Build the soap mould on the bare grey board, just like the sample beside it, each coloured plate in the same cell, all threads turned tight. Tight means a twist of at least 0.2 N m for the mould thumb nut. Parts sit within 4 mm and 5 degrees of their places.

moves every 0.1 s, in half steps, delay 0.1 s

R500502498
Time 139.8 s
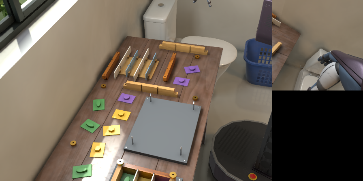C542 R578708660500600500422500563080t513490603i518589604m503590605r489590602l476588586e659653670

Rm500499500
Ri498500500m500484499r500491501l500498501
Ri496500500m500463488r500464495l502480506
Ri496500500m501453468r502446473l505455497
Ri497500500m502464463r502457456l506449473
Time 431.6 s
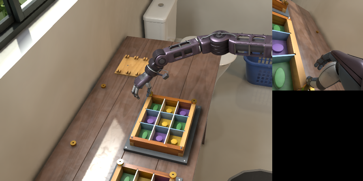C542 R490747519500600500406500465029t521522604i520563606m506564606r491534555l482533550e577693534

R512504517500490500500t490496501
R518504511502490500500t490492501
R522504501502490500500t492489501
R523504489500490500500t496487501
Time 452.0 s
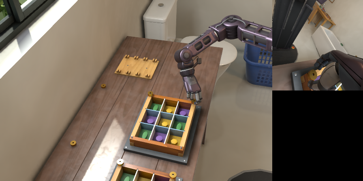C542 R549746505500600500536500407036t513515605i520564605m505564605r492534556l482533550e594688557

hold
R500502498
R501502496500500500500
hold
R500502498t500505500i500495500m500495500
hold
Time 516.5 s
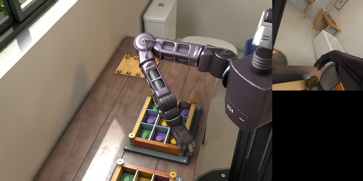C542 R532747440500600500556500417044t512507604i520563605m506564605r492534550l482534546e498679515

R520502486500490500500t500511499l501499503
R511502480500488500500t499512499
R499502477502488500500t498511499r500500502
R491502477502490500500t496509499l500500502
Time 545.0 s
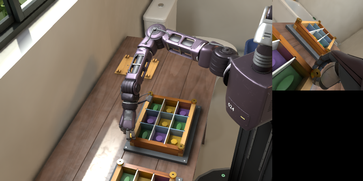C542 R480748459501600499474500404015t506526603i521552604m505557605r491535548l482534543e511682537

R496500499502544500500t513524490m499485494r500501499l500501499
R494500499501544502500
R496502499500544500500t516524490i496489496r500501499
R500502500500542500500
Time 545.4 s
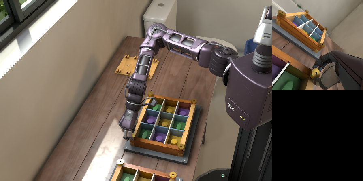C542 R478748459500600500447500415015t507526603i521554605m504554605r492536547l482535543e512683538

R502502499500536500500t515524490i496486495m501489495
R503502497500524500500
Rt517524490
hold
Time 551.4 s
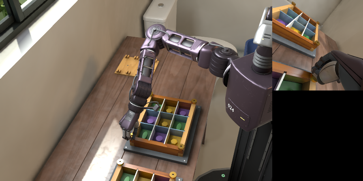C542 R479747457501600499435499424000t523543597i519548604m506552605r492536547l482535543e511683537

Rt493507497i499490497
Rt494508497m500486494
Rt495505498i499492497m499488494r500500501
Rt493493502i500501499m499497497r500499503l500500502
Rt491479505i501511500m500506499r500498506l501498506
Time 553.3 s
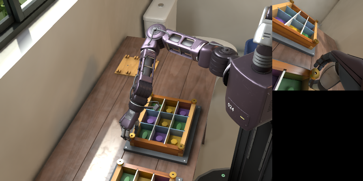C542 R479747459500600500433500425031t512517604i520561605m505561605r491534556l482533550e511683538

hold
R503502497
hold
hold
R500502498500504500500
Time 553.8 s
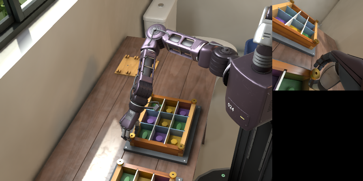C542 R479748459500600500433500425031t512517604i520561605m505561605r491534556l482533550e511683537

hold
R502502500500486500500
R502502500500464500500
R502502500500456500500
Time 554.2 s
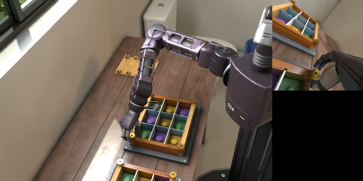C542 R479748459500600500437500422031t512517604i520561605m505561605r491534556l482533550e511683537

R500502498500458500500
R503502497500462500500
R501500496500464500500
R502502499500464500500
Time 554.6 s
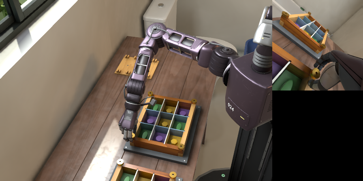C542 R479748459500600500464500407031t512517604i520561605m505561605r491534556l482533550e511681537

R502502500500462500500
R502502500500460500500
R502502499500460502500
R503502497500456502500
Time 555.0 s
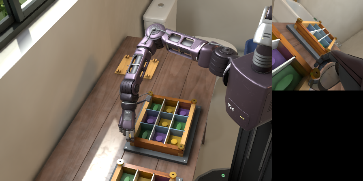C542 R479748459501600500486500401031t512517604i520561605m505561605r491534556l482533550e510681536

R502500499500454500500
R500500498500450500500
R500502498500452500500
R502502499500468500500
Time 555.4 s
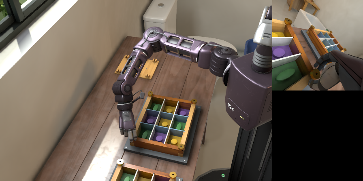C542 R479748459501600500522499402031t512517604i520561605m505561605r491534556l482533550e507684532

hold
hold
hold
hold
hold
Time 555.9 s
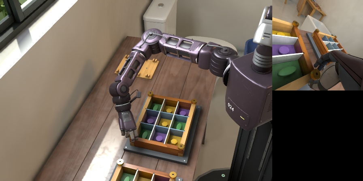C542 R479748459501600500528499404031t512517604i520561605m505561605r491534556l482533550e506684531

R500502500
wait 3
Rt500504500i500494500m500495500
R500500500
Rt500504500i500494500m500495500
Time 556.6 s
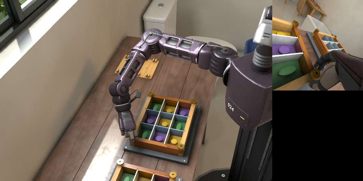C542 R479748459501600500527499404027t513519604i520559606m505559605r491534556l482533550e506684531

Rt500504500i500494500
Ri500494500m500500499
Rt500504500i499499499
Rt500504500i499500499
Rt500503499i499494498m500498499
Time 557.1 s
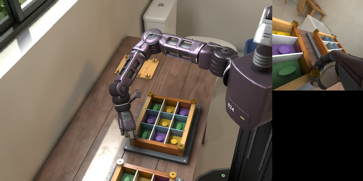C542 R479748459501600500528499404020t513523604i521554606m505557605r491534556l482533550e506684531

Rt501512496i499487497m500492498r500500498l500500499
Rt502521492i498483495m499488496l500500498
Rt502524490i497483494m499487495r500500497
Rl501500498
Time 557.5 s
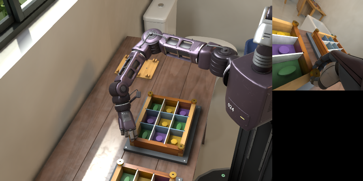C542 R479748459501600500527499404016t513525604i521553606m505555605r491534554l482533548e506684531

R500502500500506502500r500500498l501501498
R500502500500516502500t502523491r500500498
R500500500500526500500r500500498l500500498
R500502498500532500500
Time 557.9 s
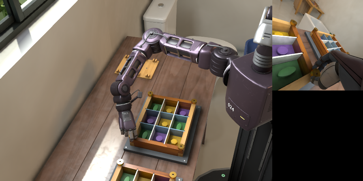C542 R479748459500600499521499402016t512526604i521553606m504556605r492534552l482534546e507684532

R498502500500534500500r500500498l500500498
R498500500500534500500
R498502500502536500500
R496502499502536500500t507523491i497486495m500486495r500501498l500501499
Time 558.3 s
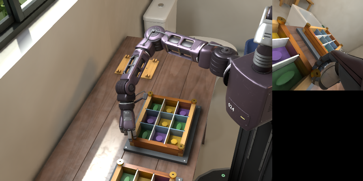C542 R479748459501600500499500400015t509526603i521551605m505557605r492534549l482534544e509683535

R496502499500536502500
R494502499500536502500t510523491m499485494l500501499
R496502501500536500500
R496502501500536500500t512523491r500501499
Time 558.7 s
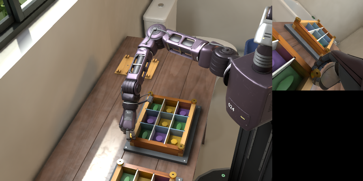C542 R479748459500600500473500404014t507526603i522550605m505557605r492534548l482535543e511682537

R496502499500536500500
R496502499502536500500t514523491i495487495
R496502499502536500500
R494502501500538502500
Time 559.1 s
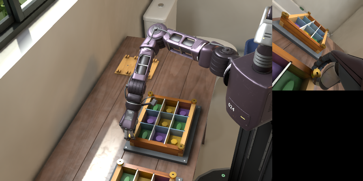C542 R480748459501600500452500412014t506526603i522549605m505557605r492535547l482535543e512683538

R492502500500536502500t517524490m500484493r500501500
R489502503500534502500t510524490i497488496m500481493
R488502505502526500500t501518493m499480492
R490500508t493512495i498490496m499485495
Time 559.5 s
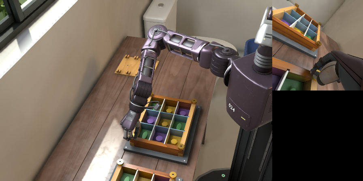C542 R480748457500600499435500424000t523540599i520545605m506554605r492536547l482535543e511684538

Rt493511495i497489495
Rt494512495i496488495m499485494
Rt494512494
Rt496512495
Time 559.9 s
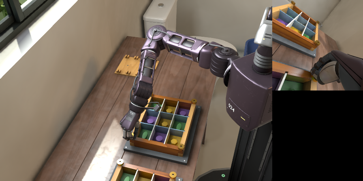C542 R480748457501600499434500425000t522540600i520546605m505554606r492536547l482535543e511684538

Rt494504499i499493497m500491496r500499501l500500501
Rt492487504i501505500m501501499r500497503l500499503
Rt491477505i501514500m501508500r500498507l501497505
Rt489473505i501515500m500508500l501498505
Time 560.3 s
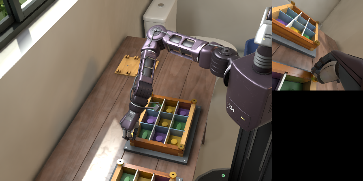C542 R479747457500600499434500425000t523542599i520549605m505555605r492534549l482534545e511684538

Rt488470505i500512500m500507500e501492504
Rt484469504i500504500m500502500r500500502l500500502
R498512510502502500500t482469503
Rt493491500r500500501l500500501
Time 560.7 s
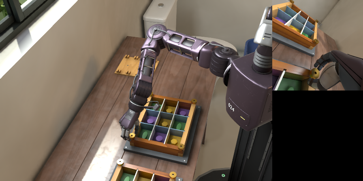C542 R478748459500600500433500426036t512513604i520562605m505562605r492534555l482533549e511683538

Rt501506500
Rt505511501
Rt504509500
hold
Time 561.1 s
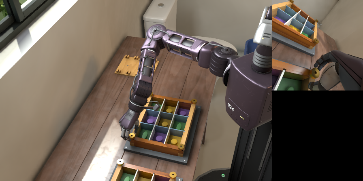C542 R478748459500600500433500426033t512516605i520561605m505561605r492534555l482533550e511683538

hold
R502502499500504500500
hold
R502502499500484500500
R502502499500464500500
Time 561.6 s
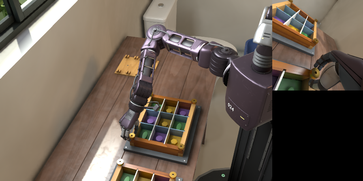C542 R479748459500600500432500427031t512518604i520561605m505561605r492534555l482533550e511684538

R500502500500456500500
R500502500500458500500
R500502498500462500500
R502502499500462502500
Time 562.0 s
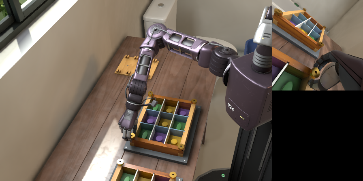C542 R479748459501600500453500412031t512518604i520561605m505561605r492534555l482533550e512682538

R502502499500462502500
R502500499500462500500
R500500498500460500500
R502502499500458500500
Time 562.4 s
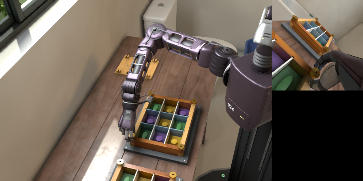C542 R479748459500600500480500402031t512518604i520561605m505561605r492534555l482533550e510682537

R502502499500454500500
R502502499500452500500
R500502498500448500500e481498477
R500502498500450502500
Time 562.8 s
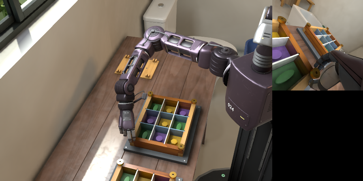C542 R479748459501600500512500401031t512518604i520561605m505561605r492534555l482533550e507684533

R502500499500466502500
hold
hold
hold
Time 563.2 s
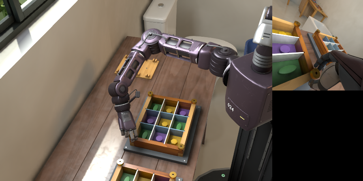C542 R479748459500600499531499405031t512518604i520561605m505561605r492534555l482533550e506684531

R500502498
Rt500504500i500495500m500495500
R502502499
Ri500495500m500494500
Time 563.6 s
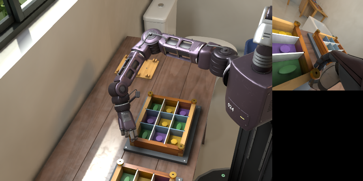C542 R479748459500600499531499405025t512520604i520558605m505558606r492534555l482533550e506684531

Rt500504500i500494500m500494500
Ri500495500m500500499
Rt500504500i500494500m500500499
Rt500504499i499497499m500495498
Rt501513496i499493497m499490497r500500498l500500498
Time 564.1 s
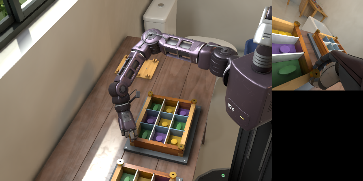C542 R479748459500600499531499405020t513523605i521554606m505557605r492534555l482533550e506684531

Rt502518494i498490496m499488496
Rt502519493i498489496m499487495r500500497l501500498
Rt502521492i498488496m500487495l501501498
Rt502523491i498487495m500486494r500500498
R500500498502506500500r500500498l500500498
R500500498500516500500r500500498l500500498
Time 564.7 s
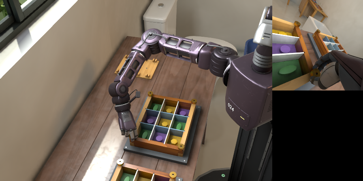C542 R479748459500600499531499405016t513525604i520553605m505555605r492534552l483534547e506684531

R500500500500528500500r500500498
R500500500500534500500
R500500498500536500500m499485494r500501498l500501498
R498500500500536500500
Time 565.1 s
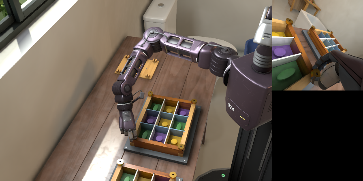C542 R479748459500600500509500400016t510525604i520552605m506556605r492534549l482534544e508683534

R498500500500536500500
R498500500500534500500t507523491i498489496m499484493r499501499l500501499
R496500499500526502500
Rt510523491m498483493
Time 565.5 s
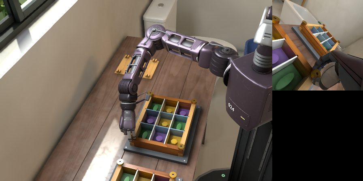C542 R480748459501600500490500400015t507526603i521551604m507557606r492535548l482535543e510683536

R496500499e502488499
R496500499500502500500
Rt512523491r500501499
hold
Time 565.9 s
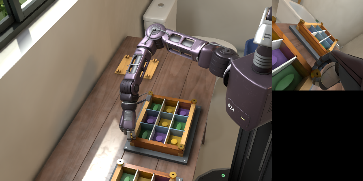C542 R480748459500600499487499401015t508525603i521550604m505557606r491535548l482535543e510681536

hold
R496500499502510500500
R494500501502520500500
R494500501500524500500t511523491i496488496
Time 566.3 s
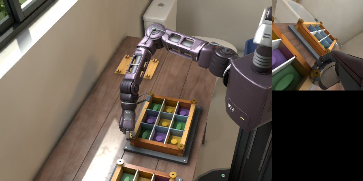C542 R479748459501600500481500402015t510526603i522551605m504556606r491536547l482535543e510681536

R494500501500526500500
R494500499500526502500
R494502501500524502500
R494502501500516500500t512523490i495487494
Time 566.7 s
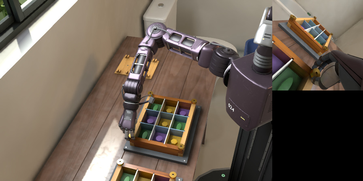C542 R479748459500600499468500405015t509526604i522552605m504556606r491536547l482535543e511681537

R494502501500510500500
hold
Rt514524490i496487495
hold
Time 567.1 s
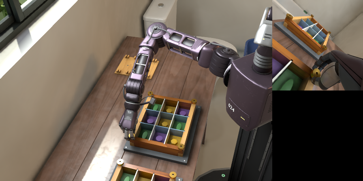C542 R479748459501600499464499407015t509526603i521552605m504556606r491536547l482535543e511681538

R492502500502506500500
R494502501502514500500
R494502501502520500500
R493502502502524500500t515524490
R493502502502524500500
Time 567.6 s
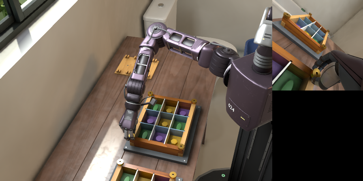C542 R479748459501600499458500409016t509525603i521552605m504556606r491536547l482535543e511681538

R493502502500524502500
R490502506500520502500t496520492i497488496m501483493
Rt491508497m501484493
R495502511502506500500i498488496
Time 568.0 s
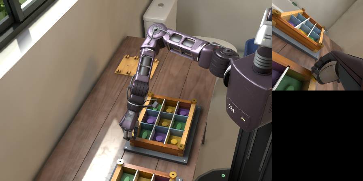C542 R479748457500600499446499416000t525544597i519549604m505552605r491536547l482535543e511682538

hold
hold
Rt494504498i498489496m498486494
Rt493497501i499495497m499492496r500500501l500499501
Rt492483506i500507500m499503499r500498505l500499502
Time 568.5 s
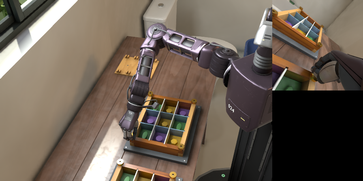C542 R479748457500600499445499417000t525544598i520548605m506552605r491536547l482535543e511682538

Rt491472507i500514501m500511500l501497505
Rt490469507i500515501m499512500r500499507l501498506
R498504510t486464507
Rt483464505i500504500m500503500r500500503
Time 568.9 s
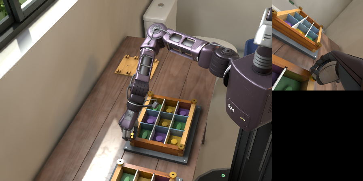C542 R479747458500600499444499417011t526537599i520560606m505561605r491534552l482532547e511682538

Rt487483500
Rt497502500i500499500l500500501
Rt502509500
Rt503509500
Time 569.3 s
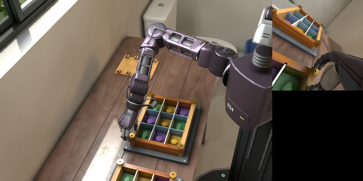C542 R478748459500600500444500417043t510508604i520564606m505564605r492534555l482532550e511682538

Rt502505500
hold
hold
hold
hold
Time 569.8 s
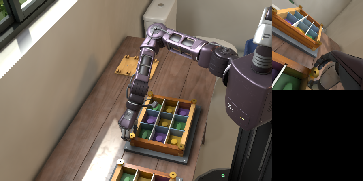C542 R478748459500600500444500417036t512515604i520563606m505564605r492534555l482532550e511682538

R507474498500496500500
R512450495500488500500e512476511
R527450490500470500500e510474509
R543468486500452500500
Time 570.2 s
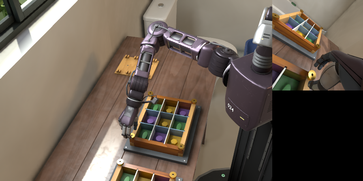C542 R479741459500600500449500414036t512515604i520563606m505564605r492534555l482532550e512680539

R551486484500442500500
R552496482500440500500
R552502482500440500500
R552502482500438500500
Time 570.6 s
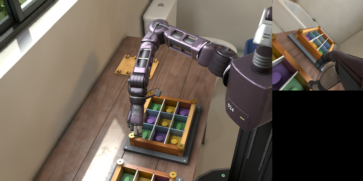C542 R489738456500600500485500401036t512515604i520563606m505564605r492534555l482532550e513678539

R552502482500438500500
R552502482500440500500
R552502482500440500500e480492472
R550502481500440500500
